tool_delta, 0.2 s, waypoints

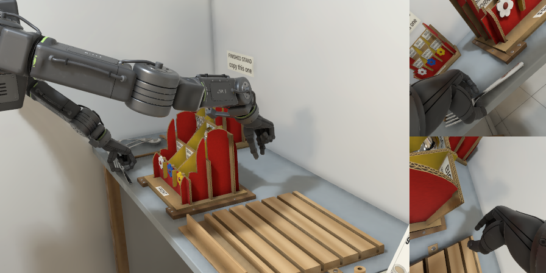R 112 490 1352, 13 98 -14, 51 6 86, 14, tips 13 21 105, 13 58 105, 5 36 62, -8 34 56, -18 33 50. L -298 629 1631, 0 100 -1, -93 0 -36, 6, tips 14 -26 90, 15 -53 92, 5 -37 62, -9 -33 55, -18 -33 50. Base. Camera 612, -2 31 95, 100 6 0

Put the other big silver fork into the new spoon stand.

R500500500t500500500i500500500m500500500r500500500l500500499 L500500500500500500498t500498500i500503500m500500500r500500500l500500500 B500500500
